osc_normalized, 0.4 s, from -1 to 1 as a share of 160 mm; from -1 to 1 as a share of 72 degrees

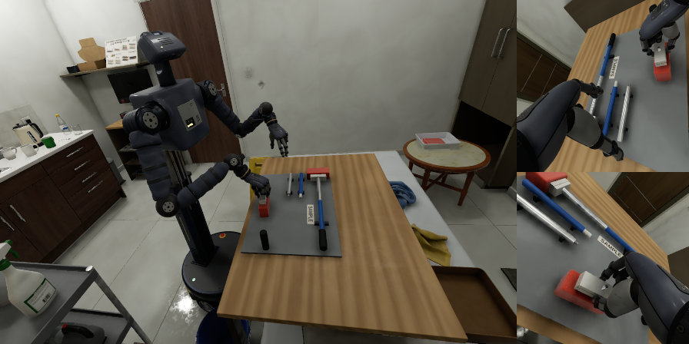R 441 -51 914, 3 -2 -100, 97 22 2, 13, tips 15 28 124, 18 65 126, 6 45 63, -10 43 56, -22 42 51. L 453 186 1029, 0 0 -100, -77 64 0, 96, tips 15 12 123, 23 -106 124, 6 -106 125, -10 -40 66, -21 -39 59. Base. Camera 839 -858 1583, -38 77 -51, 92 36 -14

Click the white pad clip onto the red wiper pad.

[0.002, 0.004, -0.009, 0.000, 0.000, 0.000, 1.00, 0.000, 0.000, 0.000, 0.000, 0.000, 0.000, 0.000, 0.000, 0.000, 0.000, 0.000, 0.000, 0.000, 0.000, 0.000, 0.000, 0.000, 0.000, 0.000, 0.000, 0.000, -1.00, 0.000, 0.000, 0.000, 0.000, 0.000, 0.000, 0.000, 0.000, 0.000, 0.000, 0.000, 0.000, 0.000, 0.000, 0.000, 0.000, 0.000, 0.000]
